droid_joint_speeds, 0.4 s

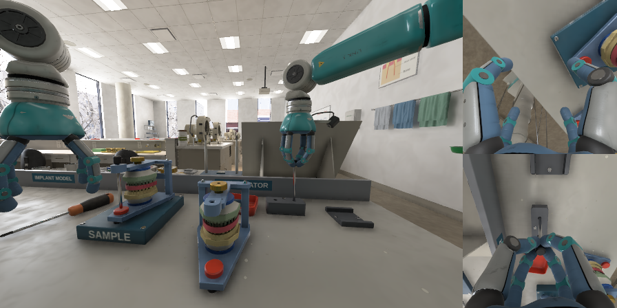R joints 105 47 -97 72 -66 81 97, 563 -206 141, 1 1 -100, -57 82 0, 8, tips 0 -8 122, 9 0 123, 0 13 123, -12 0 123. L joints 109 71 -101 114 -71 73 60, 425 257 128, 0 -1 -100, 100 3 0, 96, tips 0 55 123, 54 0 123, 0 -54 123, -55 0 123. Torso joints 392. Base. Camera 170 -7 207, 99 -7 -11, -7 -100 0

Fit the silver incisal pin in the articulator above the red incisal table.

[0.32, -0.01, 0.13, 0.42, 0.15, 0.14, 0.50, 1.00, 0.000, 0.000, 0.000, 0.000, 0.000, 0.000, 0.000, 0.000, 0.000, 0.000, 0.000, 0.000, 0.00, 0.00, 0.00, 0.00, 0.00, 0.00, 0.00, 0.24, 0.000, 0.000, 0.000, 0.000, 0.000, 0.000, 0.000, 0.000, 0.000, 0.000, 0.000, 0.000, 0.000, 0.000, 0.000, 0.000]
